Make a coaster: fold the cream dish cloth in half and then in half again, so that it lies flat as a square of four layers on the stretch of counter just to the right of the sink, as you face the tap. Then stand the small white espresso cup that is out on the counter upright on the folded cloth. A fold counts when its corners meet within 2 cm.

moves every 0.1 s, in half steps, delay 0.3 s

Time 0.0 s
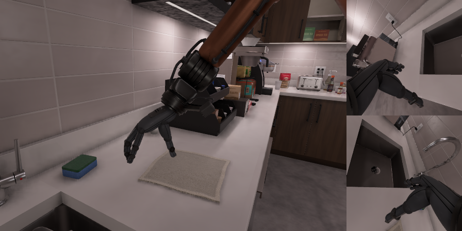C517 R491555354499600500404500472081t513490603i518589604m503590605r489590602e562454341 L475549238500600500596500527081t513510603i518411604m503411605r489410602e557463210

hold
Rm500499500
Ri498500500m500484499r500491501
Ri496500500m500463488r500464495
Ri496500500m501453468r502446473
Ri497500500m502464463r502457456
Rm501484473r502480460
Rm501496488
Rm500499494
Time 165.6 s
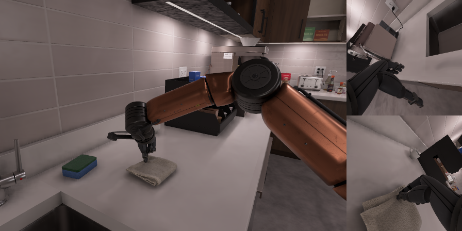C517 R481586409501600506513494599000t513536605i513547606m506536558r492534552e548516361 L481564215500600500596500527081t513510603i518411604m503411605r489410602e574491197

R501498503m500500498r500501498
Rm500501498
hold
Rr500501499
hold
R500496500r500501499
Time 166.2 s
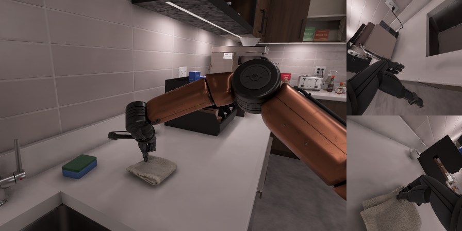C517 R481586409501600506513494599000t513536605i513547606m506537553r492535548e548516361 L481564215500600500596500527081t513510603i518411604m503411605r489410602e574491197

R500488500
R500482500i511456466
R500482500
R500486500
hold
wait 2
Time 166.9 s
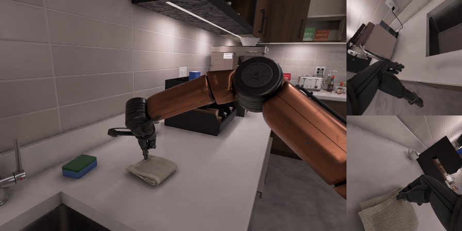C517 R481583409501600506514494599000t513536605i513547606m506537553r492536547e549515360 L481564215500600500596500527081t513510603i518411604m503411605r489410602e574491197

R500498507
R501496514
R502498517
R501502514
R500502507
Ri511456466
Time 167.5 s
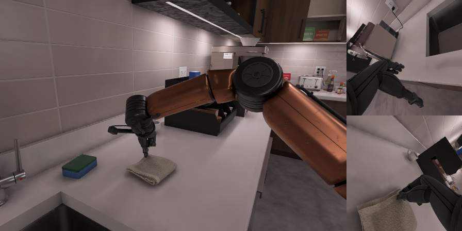C517 R481582411501600506513494599000t513536605i513547606m506537553r492536547e549515361 L481564215500600500596500527081t513510603i518411604m503411605r489410602e574491197

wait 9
Ri511456466
hold
hold
hold
R502508501
R503516502
R503520502
R502516501
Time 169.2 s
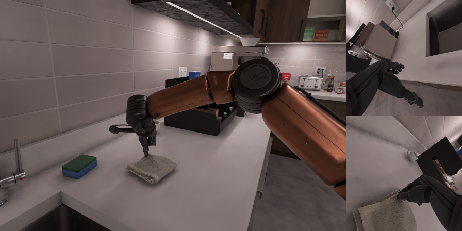C517 R481582413501600506513494599000t513536605i513547606m506537553r492536547e549516361 L481564215500600500596500527081t513510603i518411604m503411605r489410602e574491197

R502510501
Ri511456466
hold
hold
Rt506541474i510459471r500500501
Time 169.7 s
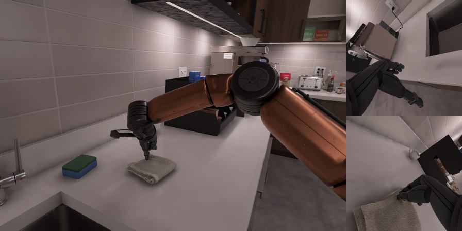C517 R482586413501600506513494599000t513536605i513547606m506537553r492536547e548517362 L481564215500600500596500527081t513510603i518411604m503411605r489410602e574491197

Rt503522489i505476487m500499503r500499504
Rt500497498i500499498m500499506
Rt500488499i499509499r500498506
Rt500487498i499510499r500499506
Rt500487498i499510499m500500502
Rt500491499i500504500m500500502r500500502
Rt500496500
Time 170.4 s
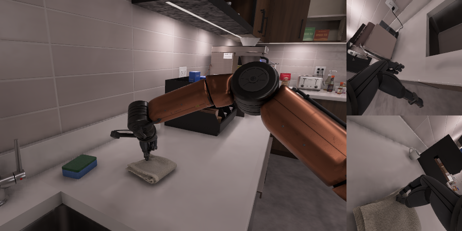C517 R482586413501600506513494599000t512532605i513548605m506536558r492534551e548517362 L481564215500600500596500527081t513510603i518411604m503411605r489410602e574491197

Rt501509499i501493499m500500502r500500499
Rt502526493i503479492m500500499r500500498
R501490498500502500500t505537483i506467482m500500497r500500497
R501474498499508502500t505532483i506472483
R500460496496512502500t503522489i504480490m500500497r500500498
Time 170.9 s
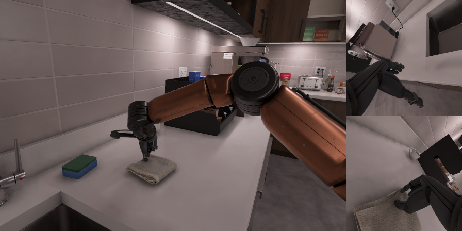C517 R482586413501600506513494599012t513521603i513555605m506536561r492534555e548517362 L481564215500600500596500527081t513510603i518411604m503411605r489410602e574491197

R500456493496512500500t501515494i502486494m500500497r500500498
R500452484496514500500t500509497i501492497r500500498
R500448472495516501500t499486504i497512504m499500505r500500504
R502454469496516502500e501488491
R502468476497512501500i498510502
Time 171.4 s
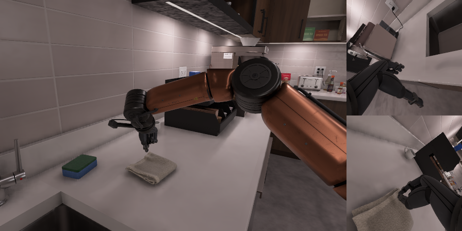C517 R482578412501600503522497597000t513537601i518543602m506536556r492534551e548515360 L481564215500600500596500527081t513510603i518411604m503411605r489410602e574491197

R503482488i499504500m500500502
R501492494498502499500m500500501
Ri499501500
hold
hold
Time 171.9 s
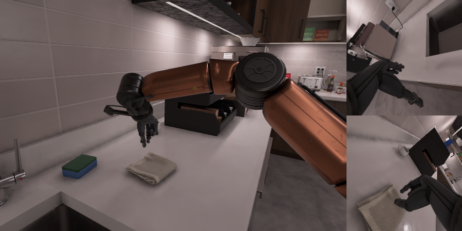C517 R482569406500600500532500595010t512524604i513555605m505536562r492534556e548513358 L481564215500600500596500527081t513510603i518411604m503411605r489410602e574491197

Rt500499500i500502501m500500501
Rt500492502i500510502m500500508r500499504
Rt500480501i500522501m499511528r499501521
Rt500472499i502526499m498535540r498523542
Rt500474497i502522497m498547533r498546542
Ri505513497m500539515r499554524
Rm500524502r500533506
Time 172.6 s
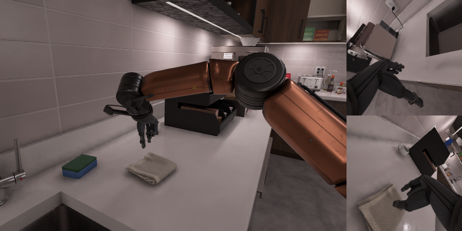C517 R482569406500600500532500595024t512515606i513566607m505537573r492532562e548513358 L481564215500600500596500527081t513510603i518411604m503411605r489410602e574491197

Rm500511499r500516498
Rr500507498
R502498508502500504500
R510496527506502513500
R517494547509504524500
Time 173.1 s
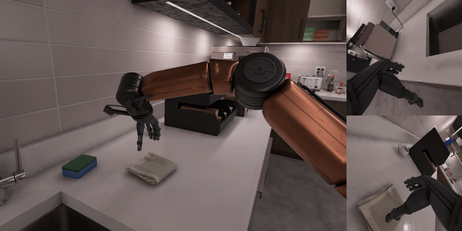C517 R482569406500600500532500595081t512490603i518589604m503587605r490585603e548513358 L481564215500600500596500527081t513510603i518411604m503411605r489410602e574491197

R521494559512504530500
R523492564515504534500
R524492567515504534500
R525494568515504534500
R525498568515504534500
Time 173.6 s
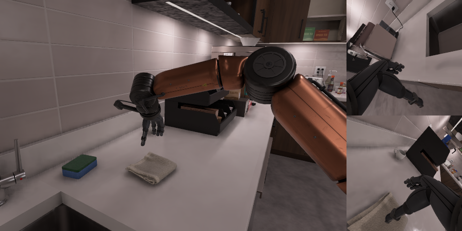C517 R485568415485599507534499594081t512489603i518589604m503589605r490590602e554509359 L481564215500600500596500527081t513510603i518411604m503411605r489410602e574491197

R524500567515504534500
R522502566515504534500
R523504569515504534500
R523508569515504534500
R522512566515504534500
